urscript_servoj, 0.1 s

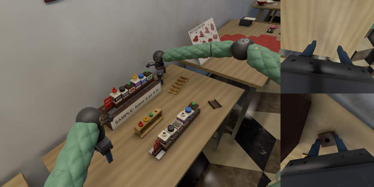R joints 94 23 -111 57 -76 76 159, 1025 -197 20, 0 0 -100, 79 -61 0, 48. L joints 113 75 -108 118 97 -91 -39, 642 455 183, 0 0 -100, -99 -16 0, 70. Torso joints 532. Camera 216 522 807, 64 -42 -64, -60 -79 -9
servoj([1.6405, 0.4029, -1.9334, 0.9933, -1.3325, 1.3200, 2.7807]) # right
rq_move(143) # right
servoj([1.9757, 1.3102, -1.8871, 2.0530, 1.6869, -1.5878, -0.6782]) # left
rq_move(93) # left
set_torso([0.532])

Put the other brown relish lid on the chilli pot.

servoj([1.6395, 0.4022, -1.9337, 0.9923, -1.3327, 1.3206, 2.7802]) # right
rq_move(164) # right
